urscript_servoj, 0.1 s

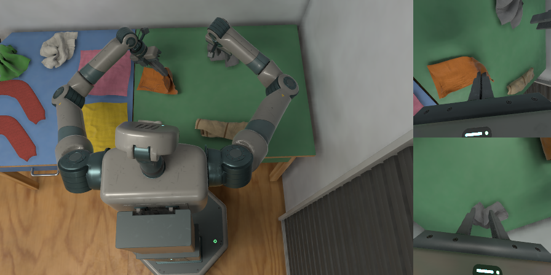R joints 63 34 -59 94 55 -104 -95, 688 -252 942, 17 -12 -98, 61 79 0, 40. L joints 56 23 -56 87 81 -87 38, 621 18 915, -13 -49 -86, -22 -83 50, 2. Torso joints 761. Base. Camera -215 -135 2357, 34 -2 -94, -3 -100 1
servoj([1.0947, 0.5899, -1.0306, 1.6380, 0.9614, -1.8178, -1.6561]) # right
rq_move(176) # right
servoj([0.9845, 0.3964, -0.9694, 1.5250, 1.4147, -1.5183, 0.6666]) # left
rq_move(251) # left
set_torso([0.761])
set_base([0.000, 0.000, 0.0000])

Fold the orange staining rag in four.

servoj([0.9762, 0.4078, -0.9534, 1.5180, 1.4362, -1.5109, 0.6413]) # left
set_base([0.000, 0.000, 0.0001])
